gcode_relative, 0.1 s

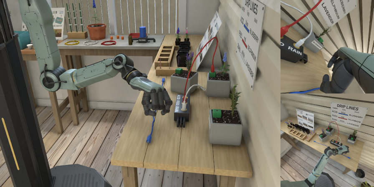R 515 -302 876, 8 -48 -87, 63 -65 42, 15, tips 22 32 129, 23 81 130, 8 52 89, -14 48 79. Base. Camera 384 -1158 1385, 7 90 -43, 99 -10 -5

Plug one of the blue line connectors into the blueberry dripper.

G91 G1 X-8.3 Y-11.1 Z-3.9 A-1.3 B4.4 C2.8 S15.2
